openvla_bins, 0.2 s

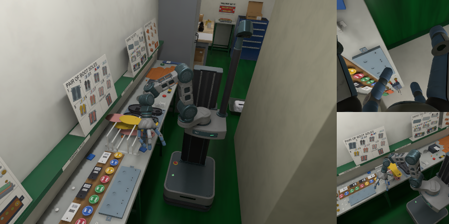R -122 192 1217, 2 100 2, 27 2 -96, 160, tips 0 -126 135, 100 0 154, 0 72 158, -14 0 158. Base. Camera 1855, 5 -82 -56

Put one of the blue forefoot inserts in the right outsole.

128 144 139 129 128 128 255 128 128 128 128 128 128 128 128 128 128 128 128 128 128 128
